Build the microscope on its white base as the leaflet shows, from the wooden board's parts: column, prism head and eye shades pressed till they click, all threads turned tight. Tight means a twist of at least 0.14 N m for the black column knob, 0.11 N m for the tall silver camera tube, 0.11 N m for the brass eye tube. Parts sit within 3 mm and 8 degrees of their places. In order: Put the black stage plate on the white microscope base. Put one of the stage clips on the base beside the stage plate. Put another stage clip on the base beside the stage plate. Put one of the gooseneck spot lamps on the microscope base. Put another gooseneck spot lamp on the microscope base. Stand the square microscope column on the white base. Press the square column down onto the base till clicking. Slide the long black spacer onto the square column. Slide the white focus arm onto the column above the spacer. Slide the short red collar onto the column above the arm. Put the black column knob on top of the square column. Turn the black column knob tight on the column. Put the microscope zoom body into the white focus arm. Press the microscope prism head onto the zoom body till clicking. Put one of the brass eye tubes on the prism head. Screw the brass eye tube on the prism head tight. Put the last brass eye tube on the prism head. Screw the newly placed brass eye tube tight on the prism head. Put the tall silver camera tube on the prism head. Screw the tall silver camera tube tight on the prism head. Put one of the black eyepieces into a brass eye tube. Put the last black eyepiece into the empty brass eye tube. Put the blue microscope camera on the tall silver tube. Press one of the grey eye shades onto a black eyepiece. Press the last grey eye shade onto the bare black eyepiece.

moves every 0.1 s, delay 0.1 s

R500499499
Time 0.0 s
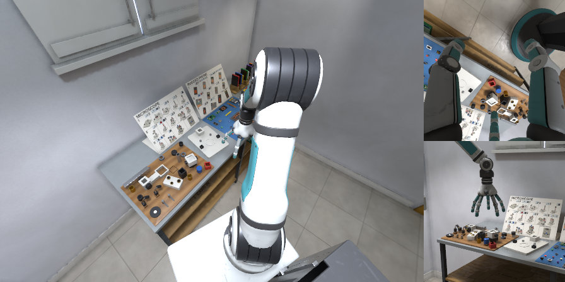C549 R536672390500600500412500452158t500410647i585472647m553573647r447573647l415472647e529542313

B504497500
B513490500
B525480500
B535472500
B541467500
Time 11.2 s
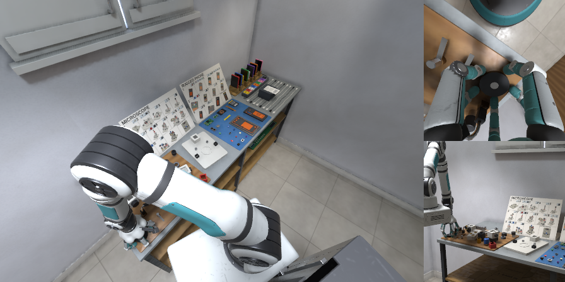C549 R419721296500600500412500452061t500462647i537488647m522531647r478531647l463488647e459564288

Ri495501500m497496500r503496500l505501500
Rt500504498i496501499m497496498r503496498l503501499
Rt500509496i490503496m493490495r507490495l510503496
Rt500513494i483505493m489484492r511485492l516505493
R501498499t500514494i482506492m489484492r512484492l517506493
R501491500r511485492
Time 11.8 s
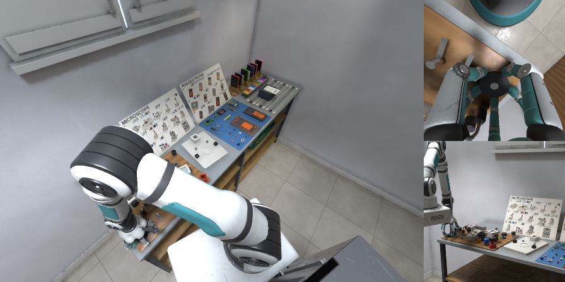C549 R419721296500600500412500452052t500466647i533489646m520528647r480527646l468490646e459564288

R502483501500501500500
R504473505i483505493l516505493
R508466511500501500500
R514463521500502500500
R519465530500502500500
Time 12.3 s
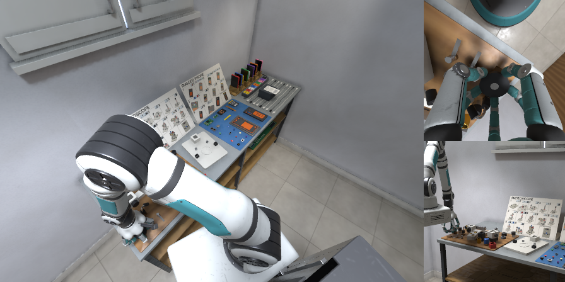C549 R421711299500600500412500453052t500466646i533490646m520528646r480527646l468490646e466557288

R522471537500502500500
R525478540500502500500
R527483542500502500500
R527487544500502499500
R527491545500502499500
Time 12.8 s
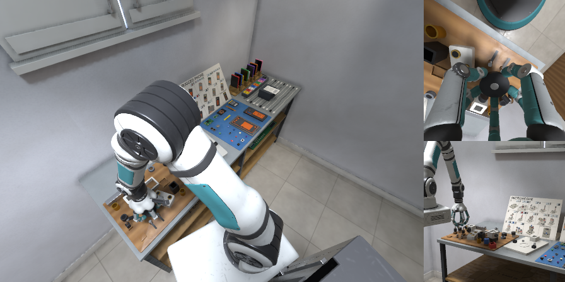C549 R432697318499600500410499457052t500466646i533490646m520528646r480527646l468490646e481547295

R527493545501502500500
R528495545501502500500
R529497545501502500500
R528499546501502499500
R528500546501502499500
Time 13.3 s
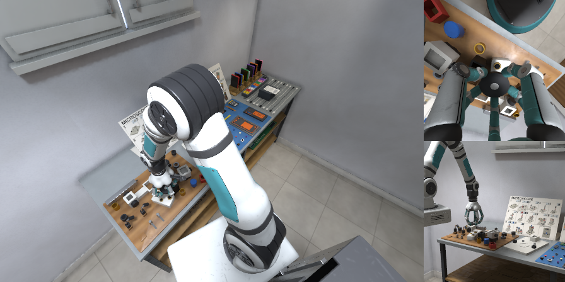C549 R447694343499600500408499460052t500466646i533490646m520528646r480527646l468490646e490546305

R528502545500502500500
R528503545500502500500
R527504545501502500500i482504493m489484492r512486493l515505494
R527505544501502500500
R528506545501503500500
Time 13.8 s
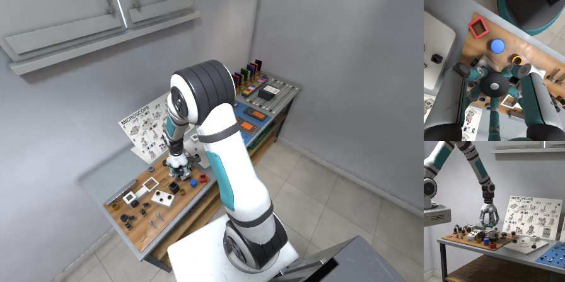C549 R461695367499600499407499463052t500466646i533490646m520528646r481527646l468490646e495550318

R528507545
R528508544500502499500
R527509544500502499500
R527511544501502500500
R527512544501502500500
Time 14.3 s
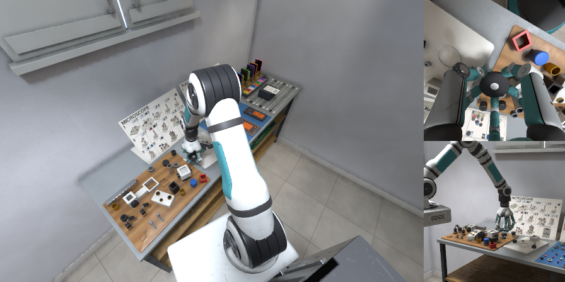C549 R475700392500600499405499467052t500466646i533489646m520527646r481527646l468490646e501559332

R527514543501502500500
R525516541501502500500
R521517534501502500500
R516517525501502500500
R509516514
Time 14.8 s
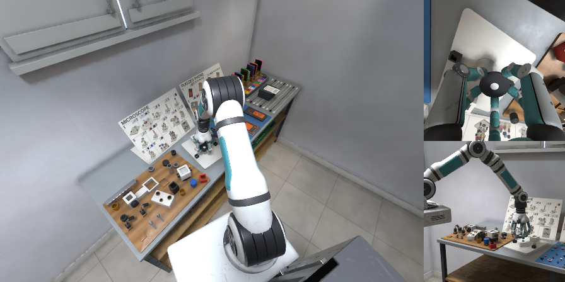C549 R488708414499600499404499471052t500466646i533489646m520527646r481527646l468490646e507572345

R504514505
R501508501
hold
hold
Rt500513495i482505492r510485493l516504494
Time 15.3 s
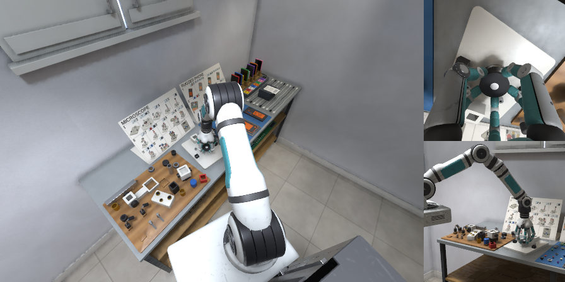C549 R491714418500600500404500472052t500466646i533489646m520527646r481527646l468490646e508578349

hold
hold
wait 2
R500499498
hold
R500499499
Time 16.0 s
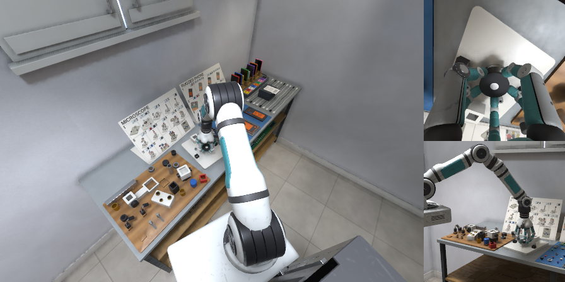C549 R491714418500600500404500472052t500466646i533490646m520528646r480527646l468490646e507578348

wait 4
Rm490484492r512486493
hold
hold
R500500499
R500502499
R500503499
R501503499
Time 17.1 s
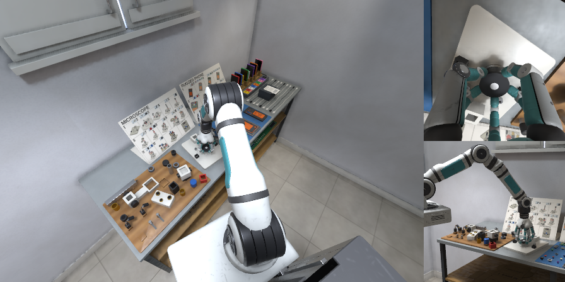C549 R490715417500600500404500472052t500466646i533490646m520527646r481527646l468490646e507578349

R501503500
R501503500
R500504499
R500504499
R500503499
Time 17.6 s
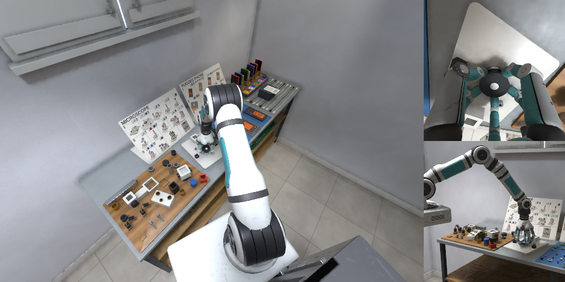C549 R490718417500600500404500472052t500466646i533490646m520527646r481527646l468490646e507580350

R501503499
R501502499
R500501500
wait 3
Rt500507498i491503497m494492497r506493497l508502497
R501501500t500501500i499500500m499500500r500499500l501500500
Rt500499500i501500500m500501500r499500500l499500500
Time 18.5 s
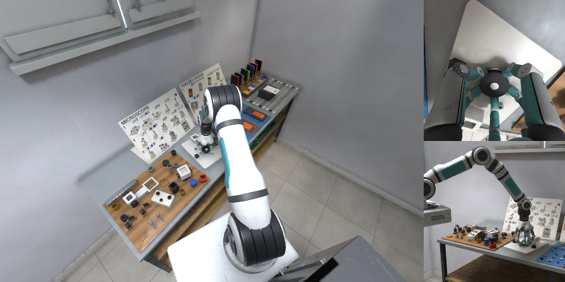C549 R490719418500600500404500472052t500465647i533489646m520528646r481527646l468490646e507581350

Rr500501500
Rt500499500i501499500m501500500r500501500l499500500
Rm501500500r500501500
R501501498500500500500t500495500i505498501m504504500r497504500l496498500
Rt500492500i510496501m506507500r494507500l492497500
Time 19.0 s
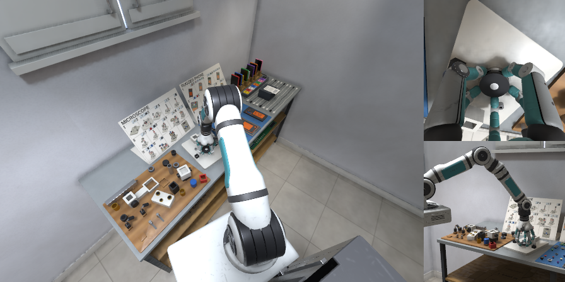C549 R490719418500600500404500472057t500463647i534490645m521529647r479530647l465489646e507581350

Ri512495502m504506500r495506500l492497500
Rt500497500i506498501l495498500
R500499500i501500500m501502500
hold
R500498499t500502500i498501500m499498500r501498500l502501500
R500491499t500506500i495502500m496495500r503495500l505502500
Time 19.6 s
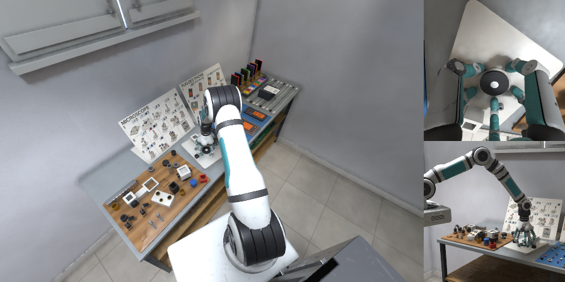C549 R490719418500600500404500472073t500456647i543486647m526536647r474536647l458486647e507581350

R500482498t500509500i492503500m494493500r505493500l508503500
R497478492t500511500i490503500m493491500r507491500l510503500
R492477484t500511500i489503500m493491500r507491500l511504500
R485477474t500511500i489503500m493490500r507490500l511504500
R479477465500501500500t500506500i488504500m493491500r507490500l511504500
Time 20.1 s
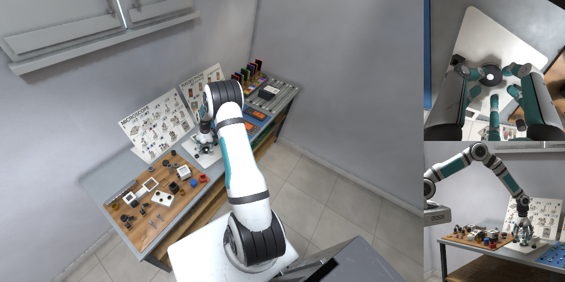C549 R489711414500600500404500472049t500469647i533489647m519527647r481527647l468490647e506574346

R476479458t500506500i495502500m497495500r503495500l505502500
R475482456t500504500i495502500m497496500r503496500l505501500
R475484455499501500500t500503498i496501498m498496498r503497498l504501498
R474485455t500507496i490503495m494491495r507491495l510503495
R474487454t500501500i499500500m499499500r501499500l501500500
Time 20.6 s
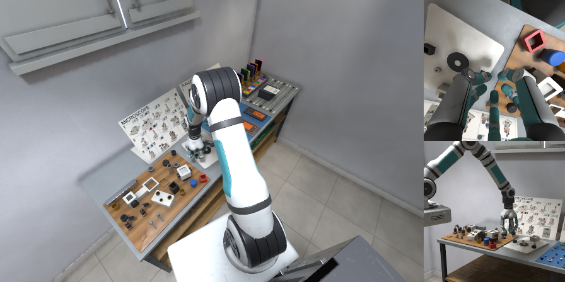C549 R474700391500600500404500473026t500479646i521493646m512517646r488517646l479493646e500557329

R474488454500501500500t500504499i495502498m497496498r503496498l504501498
R474489454t500506498i491503496m494493496r505493496l509503496
R474490454t500498502i502499502m502503502r498503502l498499502
R474491454t500495502r496505503
R474491454499501500500
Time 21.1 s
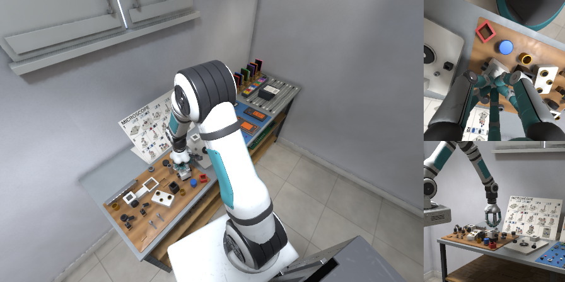C549 R461695369500600501403501474012t500484644i513496643m507510643r492511643l487496643e495550318

R475492454i503499501m502503501l497499501
R475493454
R474493454
R473494454499501501500
R474496453
